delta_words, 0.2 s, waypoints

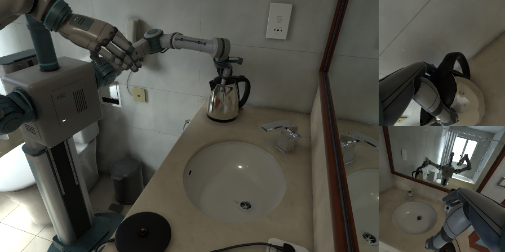R -168 218 636, 28 89 36, 92 -14 -36, 93, tips 15 -10 122, 21 103 119, 4 105 123, -13 105 119, -28 101 98. L 168 517 1180, -1 100 -1, -34 -1 -94, 93, tips 15 9 122, 21 -108 116, 4 -110 120, -13 -109 117, -28 -102 98. Camera 683, 0 53 85, 100 0 0

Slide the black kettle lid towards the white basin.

R away 1 tipaway 0 L left 2 near 8 cw 6 close 5t501480502i500508502m500510502r500503501l500501501
